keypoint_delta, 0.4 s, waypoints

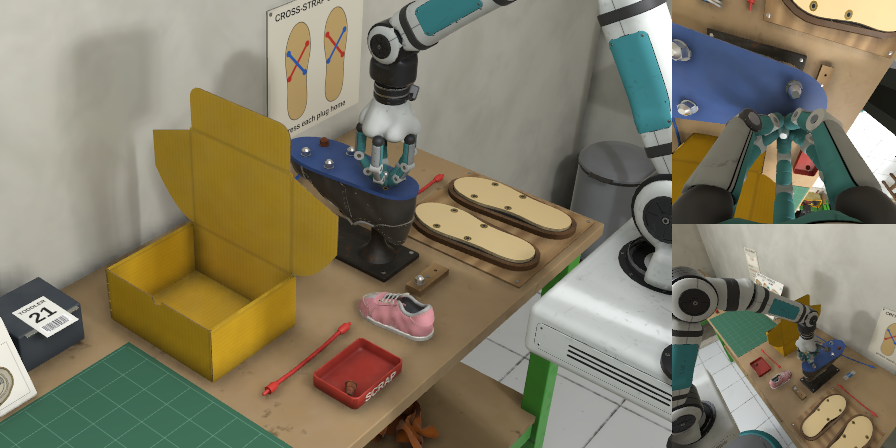R 115 888 1519, 0 100 0, 18 1 -98, 10, tips 0 -13 147, 12 -4 145, 7 10 146, -8 11 146, -13 -4 146. Base. Camera 1906, 2 55 84, 100 -3 0

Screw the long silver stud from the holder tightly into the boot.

R501507501502501489498501509t500514492i485503491m490485489r510486490l516503490
